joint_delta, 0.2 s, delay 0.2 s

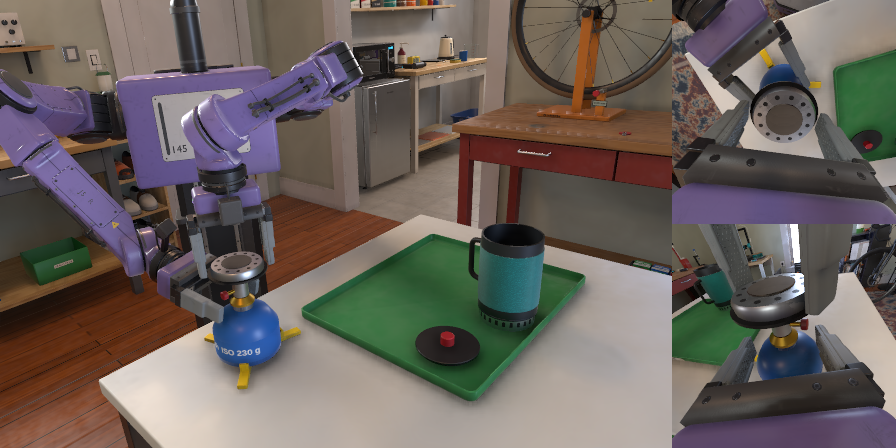R joints 110 18 31 106 148 -51 -6, 550 7 102, 65 72 -24, 74 -67 0, 84. L joints 107 7 66 63 87 96 -155, 561 18 171, 0 0 -100, -7 100 0, 94. Torso joints 730. Camera 1281 4 506, -90 22 -37, 26 96 -6

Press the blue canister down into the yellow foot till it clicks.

R493488507480504510500500 L499500500500500499500500
